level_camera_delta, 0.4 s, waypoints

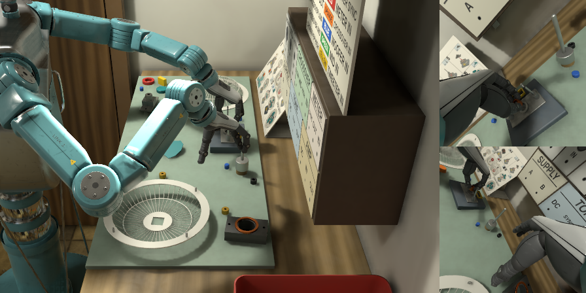R 12 717 1075, 0 100 0, 86 0 50, 96, tips 15 -12 123, 21 106 124, 4 106 125. L 33 789 1353, 1 100 0, -100 1 -1, 6, tips 15 -36 124, 24 -57 125, 5 -58 125. Base. Camera 1671, 0 54 84, 100 -1 0

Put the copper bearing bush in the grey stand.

R500500500 L495514501499500488494t500487496i499506498m501506498 B500500500
